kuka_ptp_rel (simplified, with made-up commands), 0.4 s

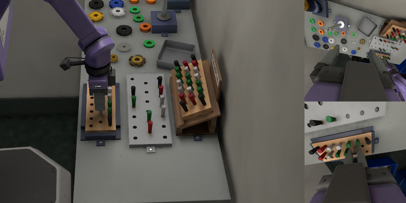R joints 155 3 12 130 -12 -31 38, 383 -188 76, 0 -1 -100, -6 -100 1, 18. L joints 140 2 21 53 20 -108 50, 604 160 338, 0 0 -100, 0 -100 0, 94. Torso joints 686. Base. Camera 377 -1230 1082, 11 71 -69, 99 -12 3

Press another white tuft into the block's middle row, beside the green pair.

R: PTP_REL {A1 -1.27, A2 0.78, A3 -1.89, A4 0.22, A5 -1.89, A6 1.71, A7 -1.17}
L: PTP_REL {A1 -0.17, A2 0.06, A3 -0.03, A4 -0.12, A5 -0.03, A6 0.03, A7 -0.11}
